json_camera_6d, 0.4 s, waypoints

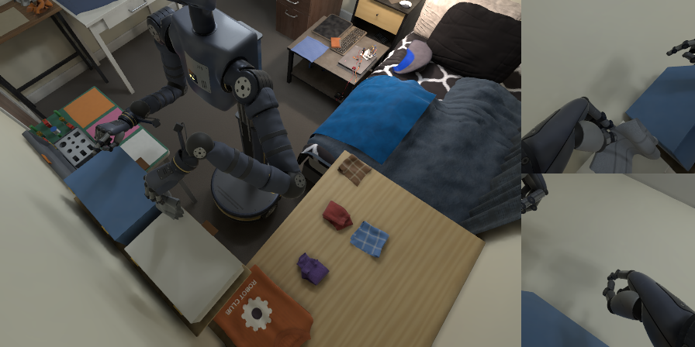R -548 -68 972, -37 93 2, -20 -6 -98, 0, tips 32 78 95, 28 110 121, 5 40 64, -10 37 59, -22 37 54. L -306 56 828, -28 57 77, 83 -27 49, 0, tips 16 -38 125, 22 -52 126, 2 -52 126, -13 -47 121, -28 -49 109. Base. Camera 1310, -3 -44 -90
{"right": {"position": [-0.548, -0.068, 0.972], "rotation": [0.907, 0.365, -0.211, -0.203, -0.060, -0.977], "gripper": 0.000, "thumb": [0.032, 0.078, 0.095], "index": [0.028, 0.110, 0.121], "middle": [0.005, 0.040, 0.064], "ring": [-0.010, 0.037, 0.059], "little": [-0.022, 0.037, 0.054]}, "left": {"position": [-0.306, 0.056, 0.828], "rotation": [-0.493, -0.775, 0.394, 0.825, -0.274, 0.494], "gripper": 0.000, "thumb": [0.016, -0.038, 0.125], "index": [0.022, -0.052, 0.126], "middle": [0.002, -0.052, 0.126], "ring": [-0.013, -0.047, 0.121], "little": [-0.028, -0.049, 0.109]}, "base": [0.000, 0.000, 0.000]}

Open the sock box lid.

{"right": {"position": [-0.494, -0.087, 1.009], "rotation": [0.917, 0.344, -0.202, -0.149, -0.176, -0.973], "gripper": 0.000, "thumb": [0.032, 0.078, 0.095], "index": [0.028, 0.110, 0.121], "middle": [0.005, 0.040, 0.064], "ring": [-0.010, 0.037, 0.059], "little": [-0.022, 0.037, 0.054]}, "left": {"position": [-0.292, 0.063, 0.823], "rotation": [-0.500, -0.772, 0.393, 0.821, -0.279, 0.498], "gripper": 0.000, "thumb": [0.020, -0.076, 0.106], "index": [0.018, -0.030, 0.116], "middle": [0.004, -0.041, 0.120], "ring": [-0.013, -0.047, 0.121], "little": [-0.028, -0.049, 0.109]}, "base": [0.000, 0.000, 0.000]}
